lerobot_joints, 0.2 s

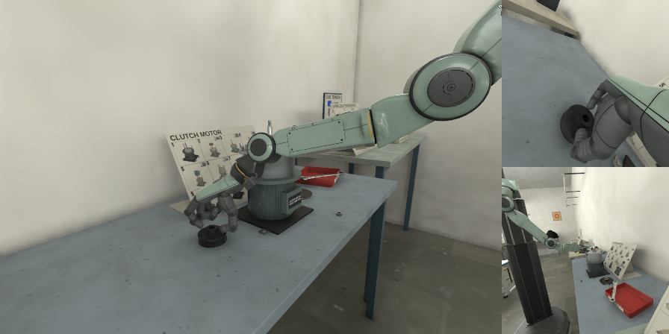R joints -90 32 45 14 -36 -21, 32 710 27, -2 10 -99, -21 97 10, 28, tips 22 23 129, 22 89 131, 8 52 89, -14 48 80. Torso joints 705. Base. Camera -434 366 337, 88 42 -24, 42 -91 -4
{"j1.pos": -89.8, "j2.pos": 32.0, "j3.pos": 45.1, "j4.pos": 14.5, "j5.pos": -35.9, "j6.pos": -21.2, "grip.pos": 25, "thumb_x.pos": 22.2, "thumb_y.pos": 23.2, "thumb_z.pos": 129.1, "index_x.pos": 21.9, "index_y.pos": 89.0, "index_z.pos": 130.6, "middle_x.pos": 8.0, "middle_y.pos": 52.4, "middle_z.pos": 89.1, "ring_x.pos": -13.5, "ring_y.pos": 48.2, "ring_z.pos": 79.6, "t1.pos": 704.9, "forward.pos": 0.0, "left.pos": 0.0, "turn_left.pos": 0.0}

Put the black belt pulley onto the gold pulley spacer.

{"j1.pos": -89.8, "j2.pos": 32.3, "j3.pos": 44.1, "j4.pos": 14.8, "j5.pos": -35.1, "j6.pos": -21.6, "grip.pos": 25, "thumb_x.pos": 22.1, "thumb_y.pos": 23.2, "thumb_z.pos": 129.1, "index_x.pos": 22.3, "index_y.pos": 88.7, "index_z.pos": 130.3, "middle_x.pos": 8.0, "middle_y.pos": 52.4, "middle_z.pos": 88.4, "ring_x.pos": -13.5, "ring_y.pos": 48.2, "ring_z.pos": 79.7, "t1.pos": 704.9, "forward.pos": 0.0, "left.pos": 0.0, "turn_left.pos": 0.0}
